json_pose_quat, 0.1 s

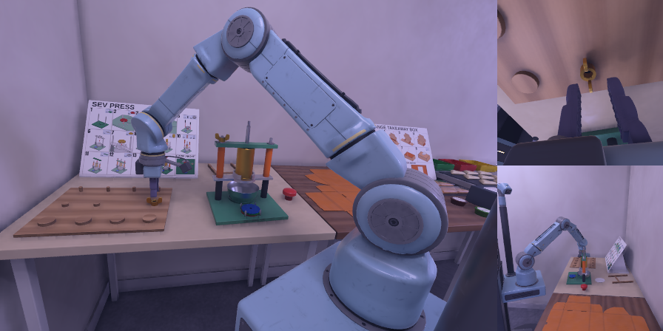R 590 216 53, 0 0 -100, 90 -44 0, 28. Base. Camera -34 405 351, 72 -62 -30, -62 -77 10
{"arm": {"position": [0.590, 0.216, 0.053], "rotation": [0.001, -0.847, -0.531, 0.001], "gripper": 0.028}, "base": [0.000, 0.000, 0.000]}

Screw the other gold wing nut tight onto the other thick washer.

{"arm": {"position": [0.590, 0.216, 0.037], "rotation": [-0.001, -0.847, -0.532, 0.000]}}
